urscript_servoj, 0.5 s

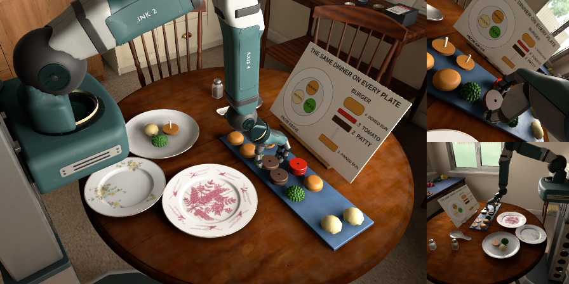R joints 11 63 113 -33 0, 547 -77 74, 0 0 -100, 98 -18 0, 48, tips 15 14 124, 24 77 125, 7 78 125. Torso joints 778. Base. Camera -37 -616 817, 44 62 -65, 82 -58 0
servoj([0.1872, 1.0967, 1.9803, -0.5821, -0.0020])
rq_move(126)
set_thumb([0.015, 0.014, 0.124])
set_index([0.024, 0.077, 0.125])
set_middle([0.007, 0.078, 0.125])
set_torso([0.778])
set_base([0.000, 0.000, 0.0000])

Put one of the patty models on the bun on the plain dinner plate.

servoj([-0.0504, 1.0559, 2.1231, -0.6847, 0.0049])
rq_move(166)
set_thumb([0.016, 0.029, 0.123])
set_index([0.023, 0.070, 0.124])
set_middle([0.006, 0.070, 0.123])
set_base([0.000, 0.000, 0.0001])
